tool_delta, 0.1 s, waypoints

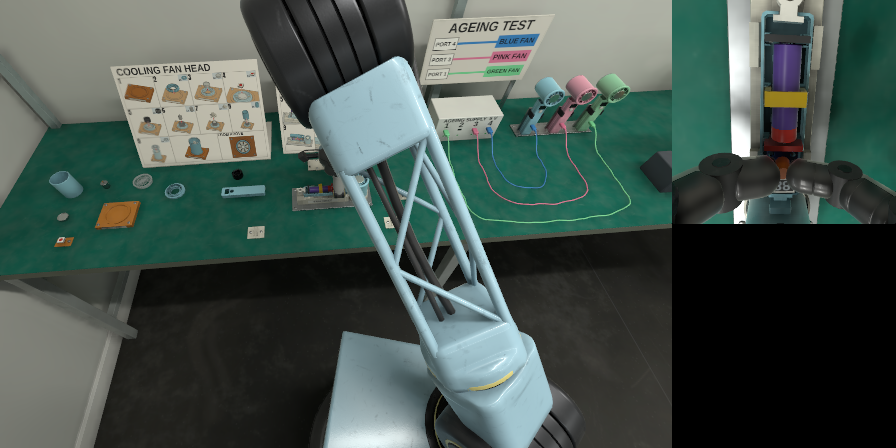R 3 744 629, -1 100 5, -8 -5 100, 3, tips 0 -15 158, 30 96 176, 0 12 160, -30 97 175. Camera 797, 0 83 55, 100 0 0

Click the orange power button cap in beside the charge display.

R500500504501500500497t500506497i500498501m500489495r500498501
